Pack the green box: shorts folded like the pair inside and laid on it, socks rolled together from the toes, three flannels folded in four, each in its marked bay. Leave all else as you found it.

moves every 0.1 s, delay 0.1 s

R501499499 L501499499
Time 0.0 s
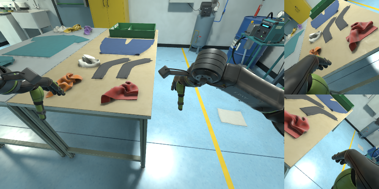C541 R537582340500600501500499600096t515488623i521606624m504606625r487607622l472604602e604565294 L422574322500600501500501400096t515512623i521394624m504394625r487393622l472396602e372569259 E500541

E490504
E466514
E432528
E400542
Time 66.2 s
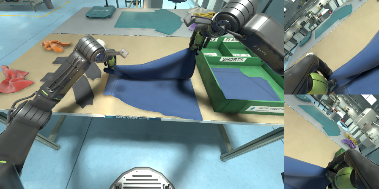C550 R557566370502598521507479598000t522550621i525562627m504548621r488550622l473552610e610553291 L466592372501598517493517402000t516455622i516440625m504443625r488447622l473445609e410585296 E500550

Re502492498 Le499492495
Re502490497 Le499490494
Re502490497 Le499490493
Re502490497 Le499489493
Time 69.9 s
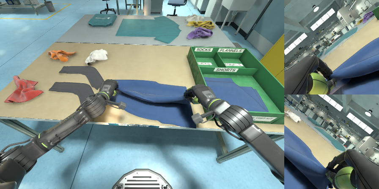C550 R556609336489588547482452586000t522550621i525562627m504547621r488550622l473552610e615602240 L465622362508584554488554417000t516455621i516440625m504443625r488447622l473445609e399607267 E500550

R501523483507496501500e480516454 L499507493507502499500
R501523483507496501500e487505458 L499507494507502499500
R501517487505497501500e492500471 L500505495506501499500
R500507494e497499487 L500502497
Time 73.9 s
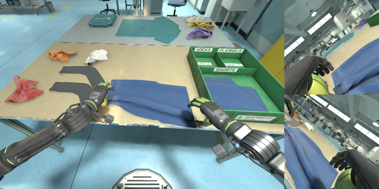C550 R558612317481586547467449579059t514510624i521584625m504584625r487585622l473586610e619593214 L460613343511584553481554418059t515490625i521416625m504416625r488415621l473413610e385597257 E500550

hold
hold
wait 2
R500500500 L500501501
hold
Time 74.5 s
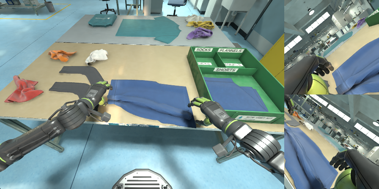C550 R558612317481586547467449579059t514510624i521584625m504584625r487585622l473586610e619593214 L459611343512585551481552417059t515490625i521416625m504416625r488415621l473413610e384596257 E500550

hold
hold
R501491507497500499500t501498500i500502500m500502500r500502500l500502500 L505497506493500502500t500502500i500498500m500498500r500498500l500498500
R501482513495500498500t501496500i500503500m500503500r500503500 L510494512486501504500t500504500i500496500m500496500r500496500l500497499
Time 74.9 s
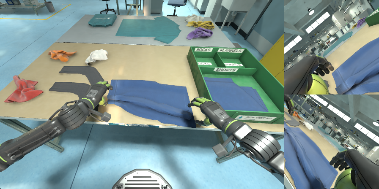C550 R558612317481586547467449580059t514510624i521584625m504585625r487585622l473587610e619593214 L459612343511586550481551416059t515490625i521416625m504416625r487415621l473413610e384596257 E500550

R502478517494500497500l500503499 L513492516484502504500r500497500
R502478517494500498500t500496500i500503500m500503500r500503500l500503499 L513493515483502504500t500504500i500497500m500496500r500497500l500497499
R502478515494500498500 L512492513483502504500r500498500l500499500
R502478514495500498500t500496500i500503500m500503500r500503500l499505498 L512492512484502504500t500503500i500497500m500497500r500497500l500498500
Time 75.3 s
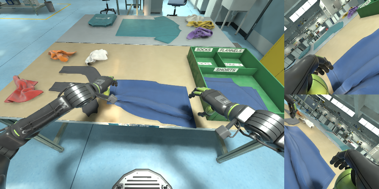C550 R559603324483591539466458584067t515506625i521588625m504588625r487589622l473589609e626586228 L464609348506596527476528407068t515495625i521412625m504411625r487411622l473409608e390594272 E500550

R502477514495500497500 L512492512484502505500l500498499
R502477515494500497500t500497500i500503500m500504500r500504500l500503499 L512493513484502505500t500503500i499497500m500497500r500497500l500497499
R502477515494500498500t500498500 L512493513484502504500
R501477515495500498500t500497500i500504500m500503500r500503500l499505498 L513494513484501504500t500503500i500497500m500497500r500497500l499495498
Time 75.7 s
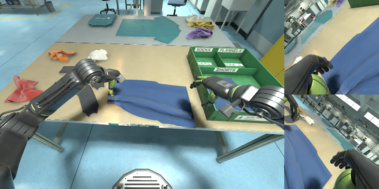C550 R560594330487594531465467587074t515502625i521591626m504592625r487592622l473592608e630577242 L469607353500600503471503404074t515498625i521408625m504408625r487408622l473408608e400589288 E500550

R501477514495500498500m500502500 L513493512484501504500e527481528
R500478513496500498500l500502499 L511493511485502504500t500502500r500498500
R499485508 L506495506491501502500
R499494502499500499500 L502498501
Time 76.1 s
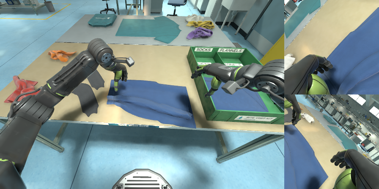C550 R561586335490596524464474589080t515499625i521594626m504594625r487594622l472593608e627577255 L474605357494598482470481407079t515500625i521406625m504406625r487406622l472406607e412582300 E500550

R499498498
L498498498501500500500
hold
L499500500
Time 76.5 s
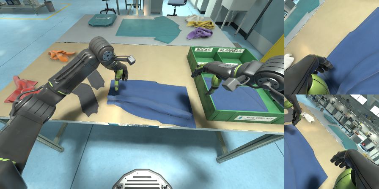C550 R561585336490597523464475590080t515499625i521595626m504594625r487594622l473593608e626577257 L475604357494598480470479407080t515501625i521406625m504406625r487405622l472406607e414581301 E500550

hold
R497499499500500502500
R493499497499499505500
R488499496497499507500
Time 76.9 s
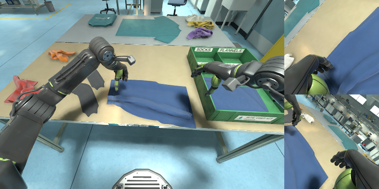C550 R560585336488597523464474590080t515499625i521595626m504594625r487594622l473593608e626578257 L475605357494598480470479407080t515501625i521406625m504406625r487405622l472406607e414581301 E500550

R484499496495499510500e498502504
R480498495494500513500e499501503
R476497494493500517500e499501502
R472495492491499520500e498503503
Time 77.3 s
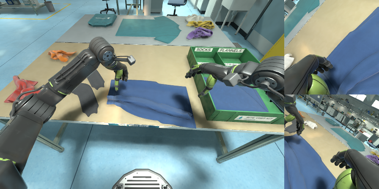C550 R554585334475595517467475591080t515499625i521595626m504594625r487594622l473593608e625578258 L475605357494598480470479407080t515501625i521406625m504406625r487405622l472406607e414581301 E500550

R470493491489499522500e497504504
R468491489486499525500e496504505
R467487489483500527500e496505506
R467483489481500529500e496505506
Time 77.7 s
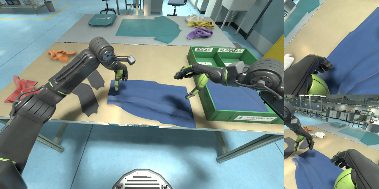C550 R540582330445584501473481594080t515499625i521595626m504594625r487594622l473593608e624580260 L475605357494598480470479407080t515501625i521406625m504406625r487405622l472406607e414581301 E500550

R468479488479500530500e496503506
R470476489476500532500e496504505
R473473491474501532500e495505506
R477470493471500532500e495504507
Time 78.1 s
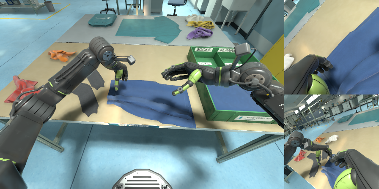C550 R525573325415548480477500597080t515499625i521595626m504594625r487594622l473593608e623581262 L475605357494598480470479407080t515501625i521406625m504406625r487405622l472406607e414581301 E500550

R481469496469500532500e495504507
R485470501467500532500e495503507
R489472505465499531500e496503507
R493474509464499530500e496502507
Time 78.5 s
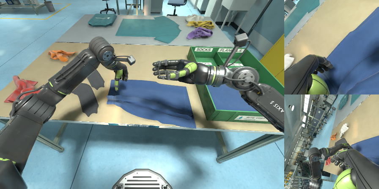C550 R517558323405491470469531590080t515499625i521595626m504594625r487594622l473593608e621583265 L475605357494598480470479407080t515501625i521406625m504406625r487405622l472406607e414581301 E500550

R497478513463500529500e495502507
R499483518462500527500e496501507
R501490523460500526500e496500508
R502498528458501525500e496499508
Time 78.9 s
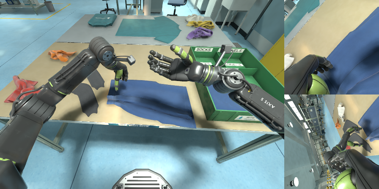C550 R516546331424436494445559559080t515499625i521595626m504594625r487594622l473593608e619583268 L475605357494598480470479407080t515501625i521406625m504406625r487405622l472406607e414581301 E500550

R503505531456501524500e497498508
R504512533454501523500e497496509
R504520534451502523500
R504526534448503523500
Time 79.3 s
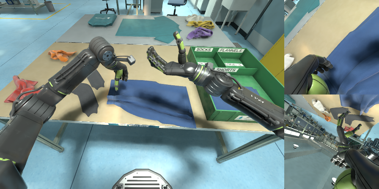C550 R519549348451425544423561518080t515499625i521595626m504594625r487594622l473593608e617582272 L475605357494598480470479407080t515501625i521406625m504406625r487405622l472406607e414581301 E500550

R504531532446504523500
R505535529444506523500
R505537524443508524500
R506536517443510525500
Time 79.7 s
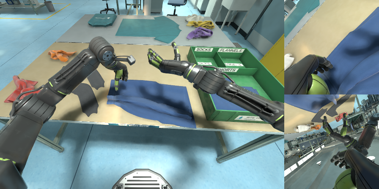C550 R522565364476471593406530485080t515499625i521595626m504594625r487594622l473593608e616577277 L475605357494598480470479407080t515501625i521406625m504406625r487405622l472406607e414581300 E500550

R506533510446513525500
R506528503450516523500e496484512
R506524498454518521500e494483513
R506519495457521518500e495484512
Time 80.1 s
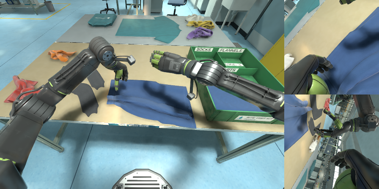C550 R525580368492533594401489495080t515499625i521595626m504594625r487594622l473593608e615571282 L475605357494598480470479407080t515501625i521406625m504406625r487405622l472406607e414581300 E500550

R505516492461522516500e493488512
R505511490465524515500e494491510
R505508488468525513500e493493510
R505505487471526511500e491495511
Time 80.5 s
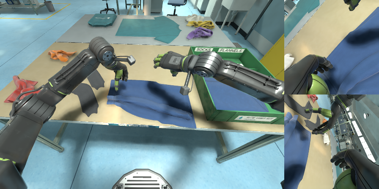C550 R528590363503583555414474544080t515499625i521595626m504594625r487594622l473593608e612565287 L475605357494598480470479407080t515501625i521406625m504406625r487405622l472406607e414581300 E500550

R505503486475527509500
R506501486478527507500
R506498487480526506500
R506497487483526505500
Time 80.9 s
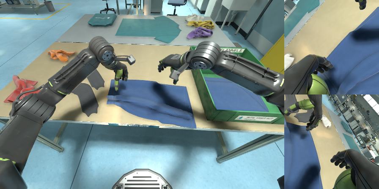C550 R531592356505598520442487581080t515499625i521595626m504594625r487594622l473593608e609563291 L475604357494598480470479407080t515501625i521406625m504406625r487405622l472406607e414581300 E500550

R507496487485526503500e490499509
R507495487487525502500e491500508
R506495488489523502500e492499507
R506494489491521502500e490501507
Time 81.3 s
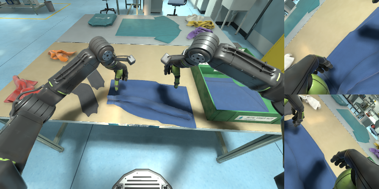C550 R534591350502600497477504597080t515499625i521595626m504594625r487594622l473593608e605563294 L475604357494598480470479407080t515501625i521406625m504406625r487405622l472406607e414581300 E500550

R506494489492520501500
R505494490493518500500
R505494491494516499500
R505494492495514499500
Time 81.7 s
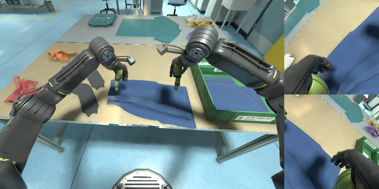C550 R537589346497599485505515599080t515499625i521595626m504594625r487594622l473593608e602563296 L475605357494598480470479407080t515501625i521406625m504406625r487405622l472406607e414581300 E500550

R504495493497512500500
R504496494498510500500e495502503
R503496495498508499500e495504503
R502497496498506499500e496500503
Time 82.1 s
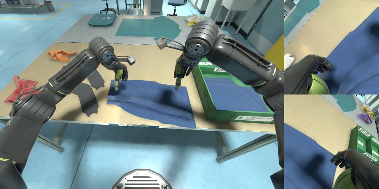C550 R538588343495598481522520595080t515499625i521595626m504594625r487594622l473593608e601562297 L475605357494598480470479407080t515501625i521406625m504406625r487405622l472406607e414581300 E500550

R501498497499504499500e497500502
hold
R500498499500500500500
R500499499
hold
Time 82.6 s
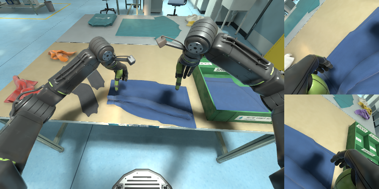C550 R539587342494598480527521594080t515499625i521595626m504594625r487594622l473593608e600563298 L475605357494598480470479407080t515501625i521406625m504406625r487405622l472406607e414581300 E500550

hold
hold
hold
R500499498
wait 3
B495502497
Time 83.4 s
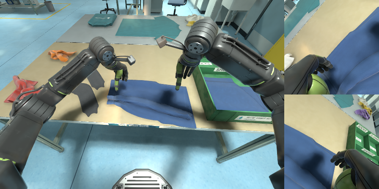C550 R539587342494598480527521594080t515499625i521595626m504594625r487594622l473593608e600563298 L475605357494598480470479407080t515501625i521406625m504406625r487405622l472406607e414581300 E500550

B482505490
R499497496 B468510482
R498495492 B461513478
B464512480
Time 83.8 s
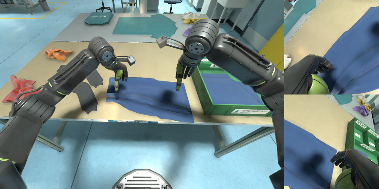C551 R539588341494598479527522594080t515499625i521595626m504594625r487594622l473593608e600562295 L475605355493598479470478407080t515501625i521406625m504406625r487405622l472406607e413581297 E500550

B476507487
hold
hold
hold
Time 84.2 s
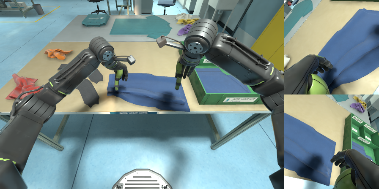C550 R539586343494598481527520594080t515499625i521595626m504594625r487594622l473593608e600563301 L475604358494598481470480407080t515501625i521406625m504406625r487405622l472406607e415581303 E500550

hold
hold
hold
hold
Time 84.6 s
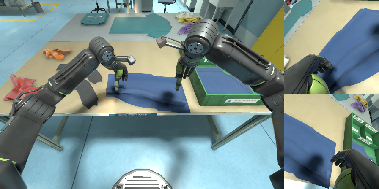C550 R539587342494598480527521594080t515499625i521595626m504594625r487594622l473593608e600563298 L475604357494598480470479407080t515501625i521406625m504406625r487405622l472406607e414581300 E500550

L500500501
hold
hold
R499514506501498500500e503499498 L503506506500499500500
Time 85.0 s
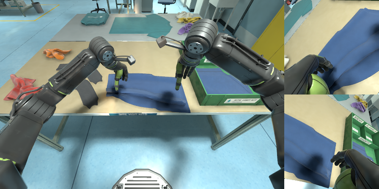C550 R539587342494598480527521594080t515499625i521595626m504594625r487594622l473593608e600563298 L475605357494598480470479407080t515501625i521406625m504406625r487405622l472406607e414581300 E500550

R498530514501496500500e503504497 L506513515500498500500
R498537519501496500500e500510498 L508517520500498500500
R497538520501496500500 L508517520501498500500
R497537520502495500500 L508517519501498500500
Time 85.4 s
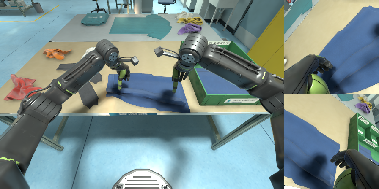C550 R538600349496598481522520595080t515499625i521595626m504594625r487594622l473593608e600564297 L477611364494598479472478406080t515501625i521406625m504406625r487405622l472406607e418582302 E500550

R496537519502495500500 L507516518501498500500
R497536518502495500500 L507515519501498500500
R497536516502496500500 L507516517501498500500
R497529508 L504516508
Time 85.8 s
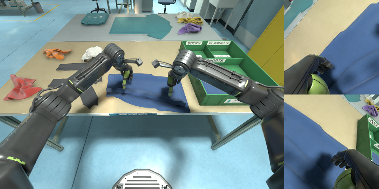C550 R537616357497598482515519597080t515499625i521595626m504594625r487594622l473593608e598571297 L481618373495598480475479406080t515501625i521406625m504406625r487405622l472406607e425582304 E500550

R498523499501499500500 L500516498
R498519494 L498516493
R498516491 L498515491
R498510487e504503496 L497509487
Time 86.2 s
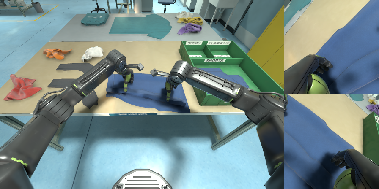C550 R536625358498598482514518597080t515499625i521595626m504594625r487594622l473593608e596577296 L481624373495598480476479405080t515501625i521406625m504406625r487405622l472406607e427585303 E500550

R498503483 L496502482
R498499480 L496499479
R498498479 L496498479
R498499479 L495499479
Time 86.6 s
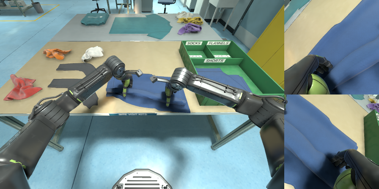C550 R535628350497599483514517598080t515499625i521595626m504594625r487594622l473593608e599578294 L480627365495598480476480405080t515501625i521406625m504406625r487405622l472406607e422589300 E500550

R497499480 L495499479
R497499480 L496499479
R498499480 L496498479
R498499480 L496499479
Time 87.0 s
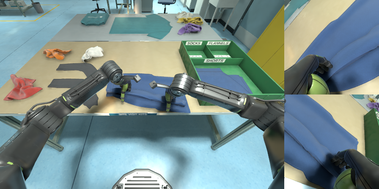C550 R534628342497599483514517598080t515499625i521595626m504594625r487594622l473593608e601579292 L478627357495598481476480405080t515501625i521406625m504406625r487405622l472406607e417592296 E500550

R498499479 L496499479
R497499479 L496499479e488501493
R498499480 L496499479
R498499480 L495499479
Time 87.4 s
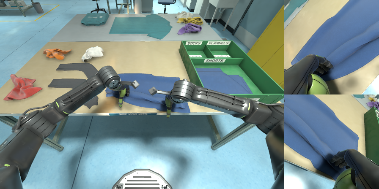C550 R534628335497599483514517598080t515499625i521595626m504594625r487594622l473593608e603580290 L477627349495598480476480405080t515501625i521406625m504406625r487405622l472406607e411593292 E500550

R498499480e502499498 L496499479
R497499480 L496499479
R498497481 L496497481
R502489488501498500500 L495489486502499499500
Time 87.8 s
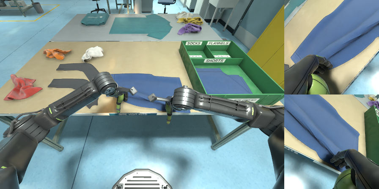C550 R533628326497599483514517598080t515499625i521595626m504594625r487594622l473593608e605581288 L475627340495598480476480405080t515501625i521406625m504406625r487405622l472406607e407594288 E500550

R506480497503497499500 L494480491504500499500
R508475501504496499500 L494476494505500499500
R508474501504496500500 L495475496505500499500
R509474500503496500500 L494476495505500499500
